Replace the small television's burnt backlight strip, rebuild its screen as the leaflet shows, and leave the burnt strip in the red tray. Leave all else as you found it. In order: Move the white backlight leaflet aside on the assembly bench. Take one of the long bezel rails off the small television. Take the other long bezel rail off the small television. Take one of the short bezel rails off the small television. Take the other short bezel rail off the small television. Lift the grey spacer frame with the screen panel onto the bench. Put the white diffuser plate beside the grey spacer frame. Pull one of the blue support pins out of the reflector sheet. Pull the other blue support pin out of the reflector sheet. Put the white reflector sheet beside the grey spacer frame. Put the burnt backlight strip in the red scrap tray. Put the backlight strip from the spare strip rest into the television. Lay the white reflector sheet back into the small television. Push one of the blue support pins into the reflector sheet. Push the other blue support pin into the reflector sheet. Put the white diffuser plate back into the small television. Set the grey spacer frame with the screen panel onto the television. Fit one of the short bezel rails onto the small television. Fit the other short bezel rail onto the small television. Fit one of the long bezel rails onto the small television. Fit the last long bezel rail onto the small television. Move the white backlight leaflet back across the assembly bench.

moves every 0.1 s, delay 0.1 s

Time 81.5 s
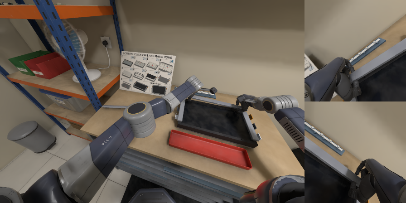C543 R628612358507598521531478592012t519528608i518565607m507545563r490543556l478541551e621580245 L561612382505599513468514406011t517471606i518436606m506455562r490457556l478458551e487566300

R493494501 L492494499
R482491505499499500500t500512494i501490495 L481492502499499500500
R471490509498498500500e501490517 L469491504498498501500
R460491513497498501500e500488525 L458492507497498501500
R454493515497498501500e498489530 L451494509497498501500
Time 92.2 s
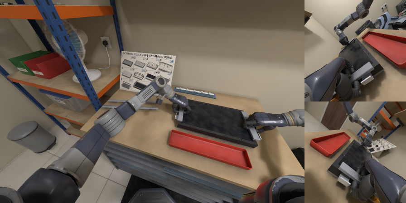C543 R624618323478597511408476531008t517531605i518564605m507544570r490540564l479539557e620586251 L542618351524597496408524533013t517474606i518436607m507457574r490460566l479461560e455585310

R499501498t502518491m500500497r500500497l501500497 Lt502481492i504518490m500500497l501500497
Rt502518491i502482492m500500497r500500497 Lt502479491i504520489m500500497r500500497l501499498
Rt503518491i495489496m500500497r500500497l500500498 Lm500500497r500500497l501500498
Rt503516492i496491498m500500497r500501497l500500498 Lt502480491i504521488m500500497l500500498
Rt504514493i501492499m500500497l500501498 Lt502481491m500500497r500500497l500500498
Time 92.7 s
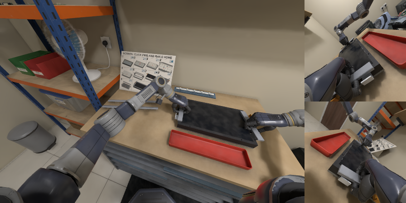C543 R625619323478597511408476531002t516534606i519558604m507544566r490540559l479539554e619586251 L542618351524597496408524532010t517471606i518437608m507457568r490460561l479460555e455585310

R498500500500500499500t504511494i501494499m500501498r500501498 Lt502483492i504520489m500500497l500500498
R497500500499500497500t503507496i500496499m500501498r500501498l500501499 L499500498501500502500i503519489m500500497r500499497l500499498
R497500500498500494500t502505497i499498500l500501499 L499500498502500506500t501484493i503518490l500499498
R497499500497500491500t502503498i499500500r499501499 L500499498503500509500t502485493m500499498
R497499500497500488500t502502499i499501501r499501499l500501499 L500499498504500511500t501486493i503517490r500499499l500499499
